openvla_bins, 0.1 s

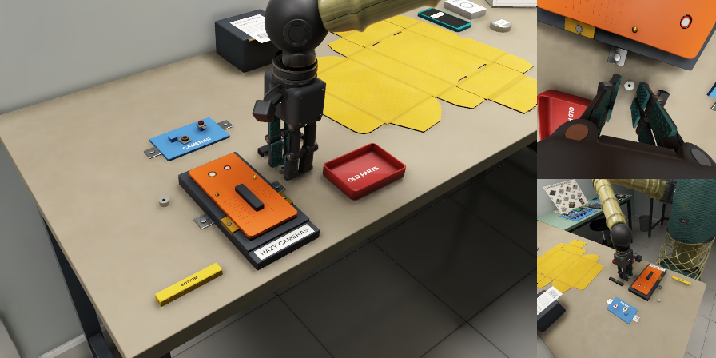R 35 -32 846, -1 77 64, -58 -52 62, 28. Base. Camera 536, 1 -77 -64

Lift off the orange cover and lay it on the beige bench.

129 124 124 128 128 128 64 128 128 128
